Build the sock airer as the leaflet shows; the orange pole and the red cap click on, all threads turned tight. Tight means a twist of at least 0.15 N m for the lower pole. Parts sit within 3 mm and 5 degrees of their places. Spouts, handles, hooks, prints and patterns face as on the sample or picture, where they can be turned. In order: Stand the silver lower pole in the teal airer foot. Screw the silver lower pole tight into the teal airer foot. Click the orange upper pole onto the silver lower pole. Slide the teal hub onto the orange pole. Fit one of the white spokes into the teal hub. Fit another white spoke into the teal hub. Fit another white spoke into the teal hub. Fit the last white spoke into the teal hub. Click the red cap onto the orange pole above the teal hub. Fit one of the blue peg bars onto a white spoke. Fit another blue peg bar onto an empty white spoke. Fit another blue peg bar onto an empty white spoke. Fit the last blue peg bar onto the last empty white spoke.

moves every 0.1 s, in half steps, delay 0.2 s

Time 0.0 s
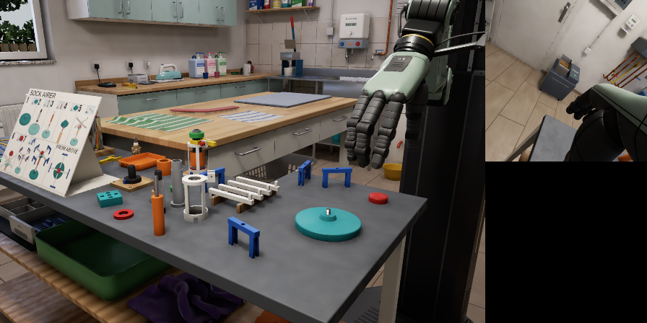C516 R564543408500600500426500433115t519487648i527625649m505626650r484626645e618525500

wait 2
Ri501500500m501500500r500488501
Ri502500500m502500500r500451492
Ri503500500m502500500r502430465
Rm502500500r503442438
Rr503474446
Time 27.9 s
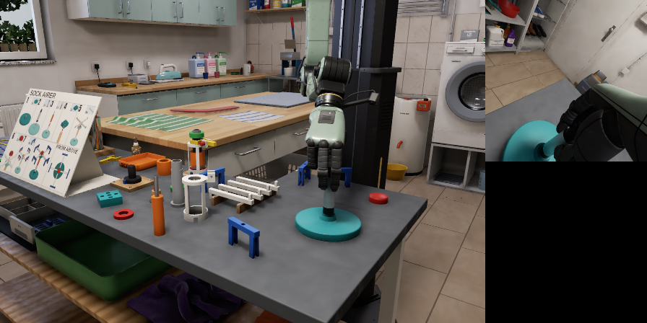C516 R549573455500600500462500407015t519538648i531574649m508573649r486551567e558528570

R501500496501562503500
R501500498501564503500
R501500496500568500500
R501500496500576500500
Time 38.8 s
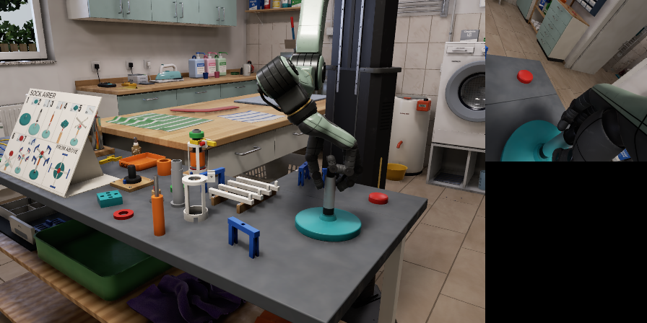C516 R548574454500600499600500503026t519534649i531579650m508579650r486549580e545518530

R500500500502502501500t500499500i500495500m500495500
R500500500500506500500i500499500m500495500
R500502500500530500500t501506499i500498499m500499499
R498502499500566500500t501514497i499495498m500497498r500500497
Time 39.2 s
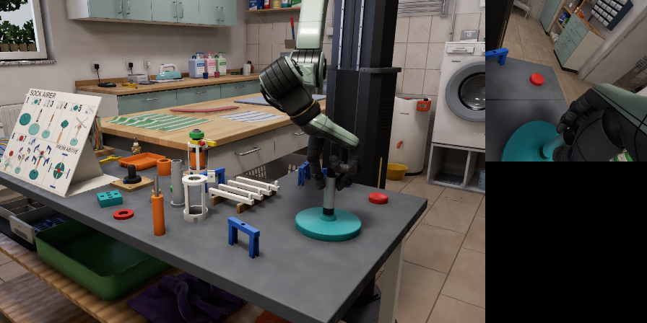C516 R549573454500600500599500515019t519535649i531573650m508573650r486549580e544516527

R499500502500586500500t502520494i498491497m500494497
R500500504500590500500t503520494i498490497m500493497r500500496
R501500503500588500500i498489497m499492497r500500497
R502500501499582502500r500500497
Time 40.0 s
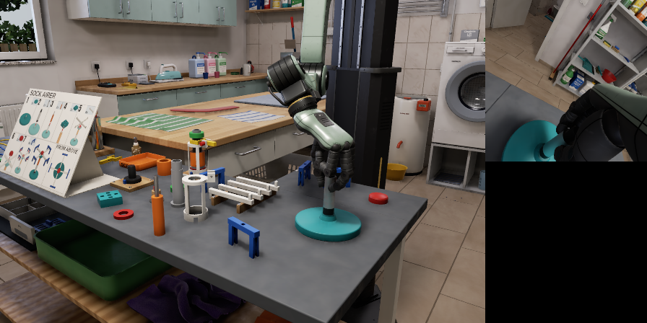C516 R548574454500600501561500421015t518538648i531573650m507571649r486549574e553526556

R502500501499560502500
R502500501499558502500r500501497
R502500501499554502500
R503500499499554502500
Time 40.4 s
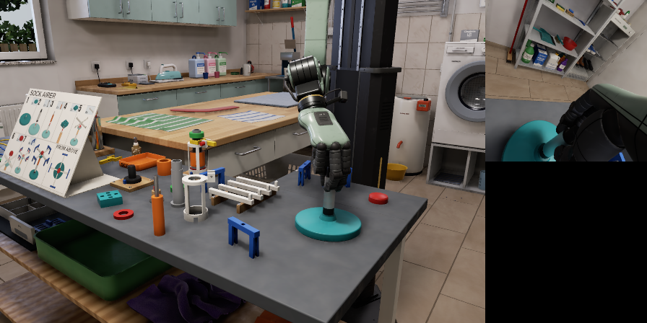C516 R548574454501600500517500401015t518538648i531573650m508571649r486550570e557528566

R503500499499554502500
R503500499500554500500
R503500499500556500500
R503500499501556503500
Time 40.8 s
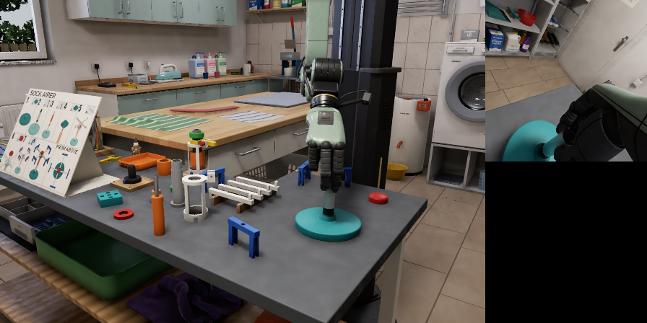C516 R548574454500600500476500403015t518538648i531573650m508571649r486551568e558528570

R503500499501558503500
R503500499500564500500
R503500499500566500500
R503500497502570501500
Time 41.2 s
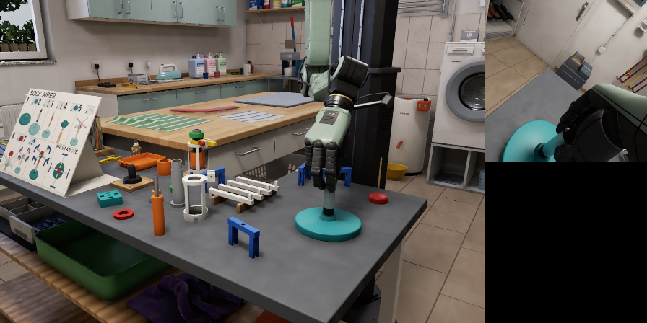C516 R548574455500600500437500422015t518538648i531573650m508571649r486551568e559528566

R501500496502576501500
R501500496502582501500
R501500496503586499500
R501500496503582499500t504515496i499491497m500495498r500501499
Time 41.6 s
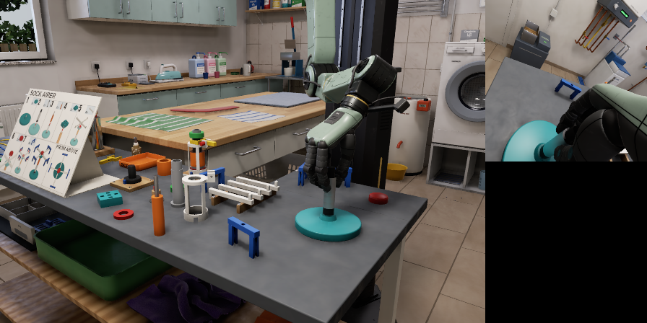C516 R549574455500600499406500466015t518538648i531573650m508571649r486551568e562526554

R501500496502552501500t501505499i499497499m500498499r500500499
R501500498502522501500t500499500i500501500m500501500r500499500
Rr500499501
R501500498t501499500i500501500r500500501
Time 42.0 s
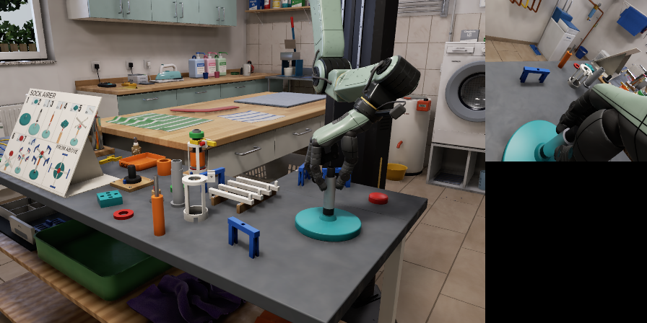C516 R549574454500600499402500520016t517537649i531573650m508572649r486551567e565521538

Ri500501500m500501500
Rt501497500i500503500m500503500
Rt502495500i499507500m500507500r500499503
R500500500500498500500i500505500m500507500r500499506
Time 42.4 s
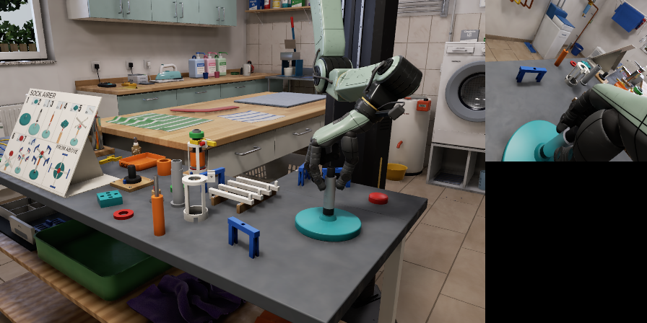C516 R549574454500600499403500522019t517535649i531575650m508573650r486551568e565521537

R500500500500472500500t501499500m500504500r500499506
R499500502500436500500r500499506
R499500504500418500500i500499499m500499500r500499505
R500498504500414500500t500501500r500499504
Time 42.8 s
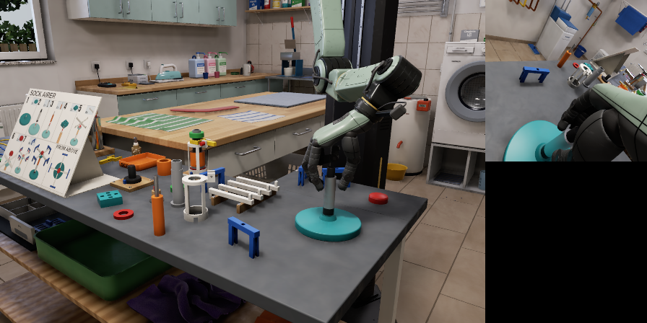C516 R549574454500600500401500514030t519531649i531580650m508581650r486550574e565522539

R499500502500418500500
R500500500497424501500
R500500500497430501500
R499500502498434499500
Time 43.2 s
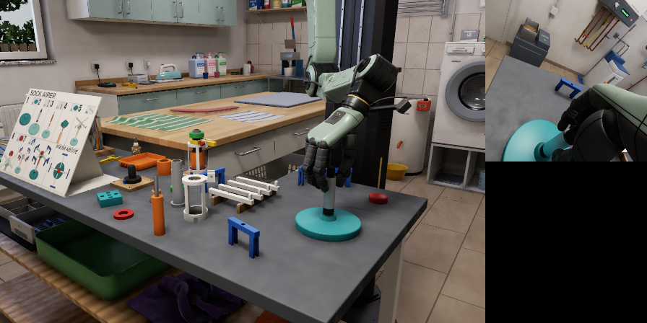C516 R549574454500600501412501453028t519532649i531579649m508580649r486548579e561526556

R499500502498440499500
R498500499498444499500
R498500499498444499500
R500500500498446499500
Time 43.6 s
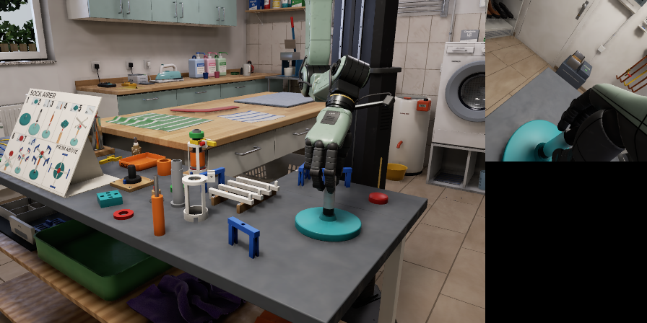C516 R549574454499600501446500416028t519532649i531579649m508580649r486548579e559528567

R499500502501446498500
R499498502501446498500
R500500500498446499500
R498502499500444500500
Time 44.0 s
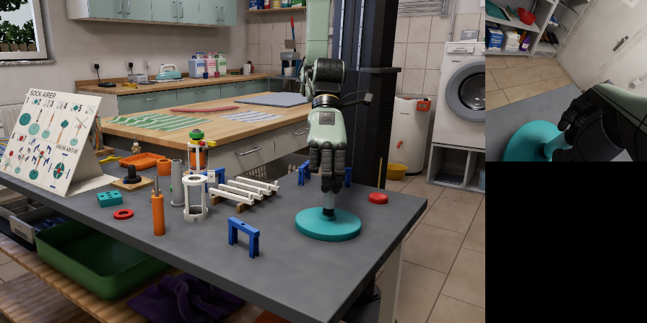C516 R549574454500600500485500401028t519532649i531579649m508580649r486548579e558528570

R498500499500442500500
R498498499500442500500
R500500500500438500500
R500500500500432500500
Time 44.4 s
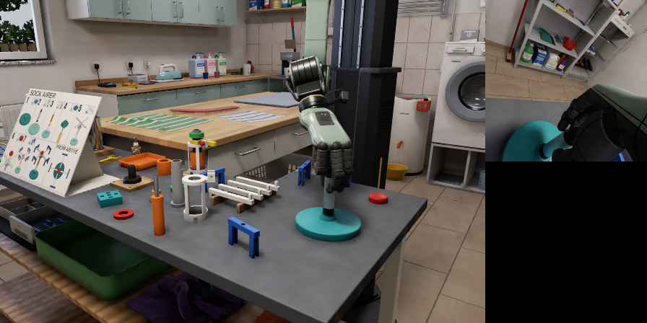C516 R549574454500600500528500404028t519532649i531579649m508580649r486548579e557527565

R498500499502426501500
R498500499503420499500
R498500499503416499500
R498500499502412501500
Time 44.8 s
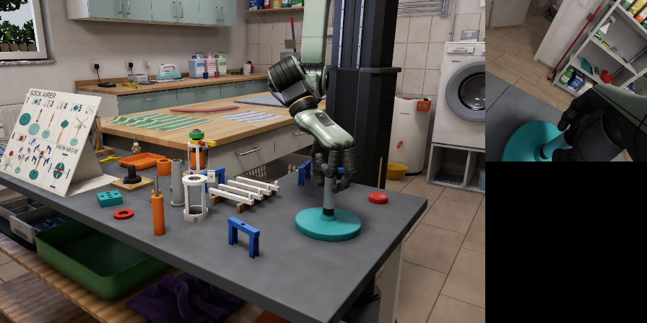C516 R549574454499600499572500431028t519532649i531579649m508580649r486548579e552526553

R500500500502410501500i500501500
R501498498502424501500t500504500i500498500m500497500
R501498498502448501500t500505500i500497500m500496500
R502500501502472501500t500505500m500496500
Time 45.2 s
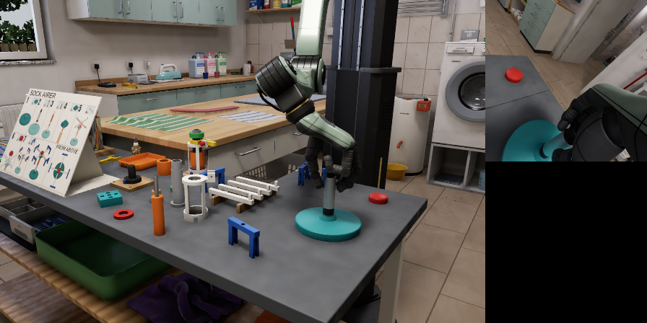C516 R549574454500600499600500490028t519532649i531580649m508580649r486548579e545519534

Rt500501500i500497500m500496500
R499500502502502501500t500499500i500497501m501496501
R499500502502508501500i500496500m501496500
R500500500500530500500i500495500m501500500
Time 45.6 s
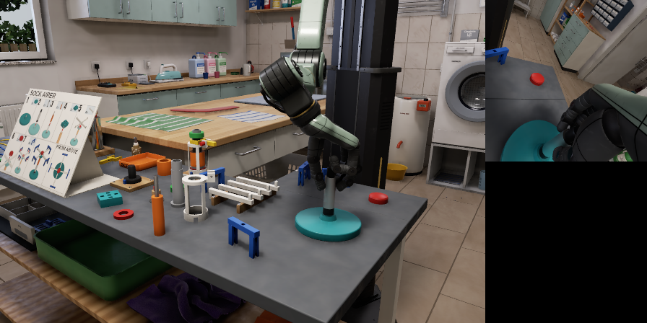C516 R549574454500600499599500516021t519536649i531576649m508575650r486548579e544516527

R500500500500564500500i500494500
R499500502500586500500t501506499i499498500m499497499
R499500502500590500500t501513497i498496498m499493498r500501497
R499500502497588501500t502520494i498493496m499490496r500500496
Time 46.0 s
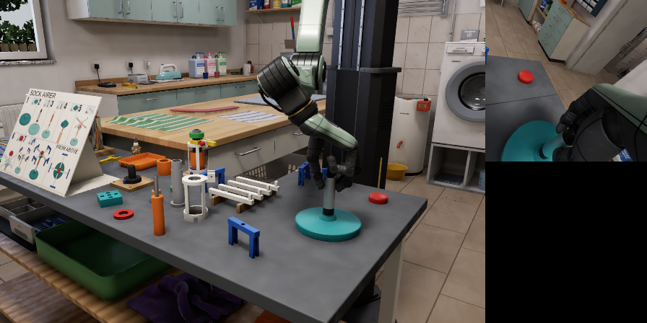C516 R549574454500600500599500490019t519534649i531572650m509574650r486548579e545519533

R500500500497582501500t502519494i498491496m499490495
R500500500498576499500i499490497m499489496r500500497
R500500500500572500500r500500497
R500500500499566502500r500500497
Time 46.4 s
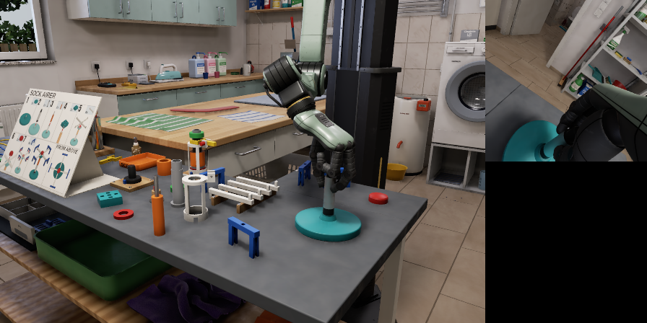C516 R549574454500600500572500430015t519537648i531572649m508572650r486548576e551526552

R500500500499560502500r500501497
R502500501499558502500r500501497
R502500501498556499500
R500500500498554499500r500501497
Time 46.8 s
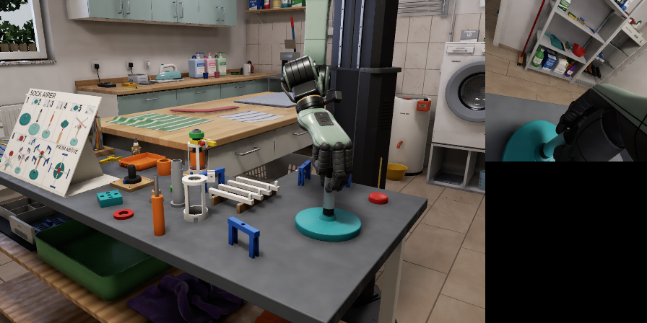C516 R549574454500600500528500404015t519537648i531572650m507572650r486549572e556527564

R500500500500554500500
R500500500500554500500
R500500500500556500500t501518495r500502499
R500500500500556500500
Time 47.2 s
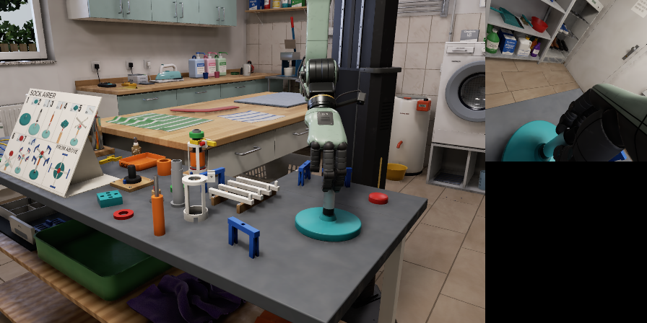C516 R549574454500600500486500401015t519537648i531572650m507572650r486550568e558528570

R500500500502556501500
R500500500502558501500
R500500500500562500500
R500500500500566500500
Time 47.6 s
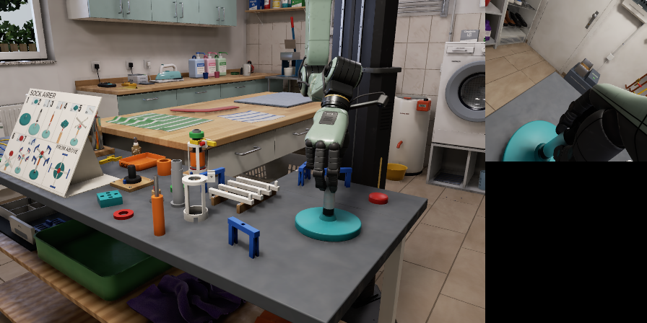C516 R549574454500600500446500416015t519537648i531571650m507572650r486552567e559528568

R500500500502570501500
R500500500502576501500
R500500500500582500500
R500500500501584498500
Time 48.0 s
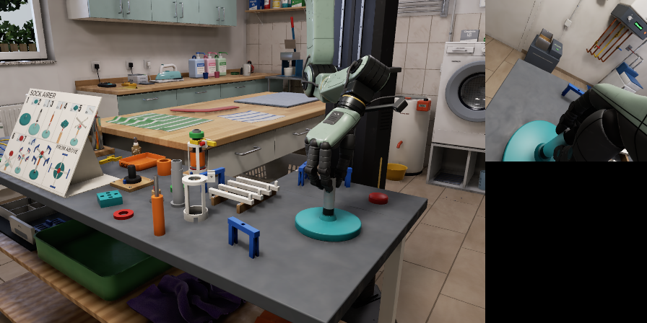C516 R549574454500600500412500452015t519537649i531571650m507572650r486552567e561527557

R500500500503580499500t501514496i498493498m500492497
R500500500502552501500t500505499i499498499m500497499
R500500500500520500500t500499500i500501500m500501500
hold
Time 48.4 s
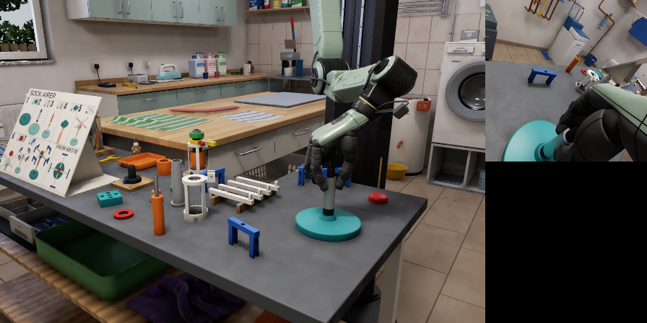C516 R549574454500600500401500513015t519537649i531572650m507572650r486552567e564522539

Rt500499500i500501500m500501500
hold
Rt500497500i500503500m500503500
Rt500495500i500507500m500507500r500498503
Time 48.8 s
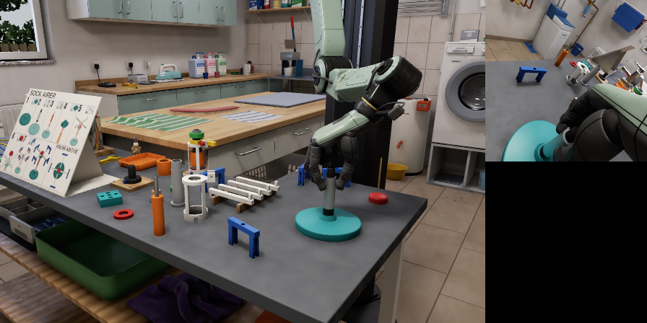C516 R549574454500600499402500522019t519535649i531573650m507573650r486552567e565521537

Rt501496500m500507499r500497507
R500500500500476500500t501499500i499503500m500503499r500497508
R500500500500440500500t501501500r500498507
R501500503500418500500t500502500m501499500r500499505
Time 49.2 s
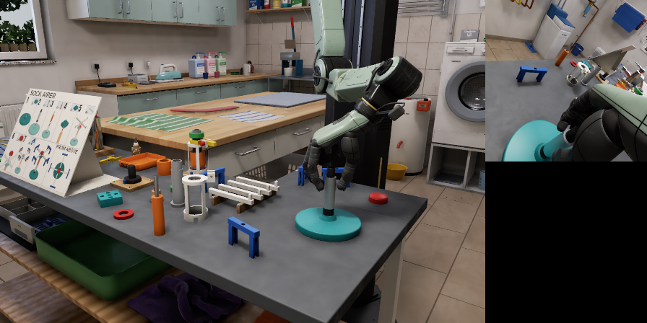C516 R549574454500600500402500522029t519531649i531579650m507580650r486550571e565521537

R501498503500414500500
R499498502498418499500r500500502
R498500499498424499500
R500500500497430501500
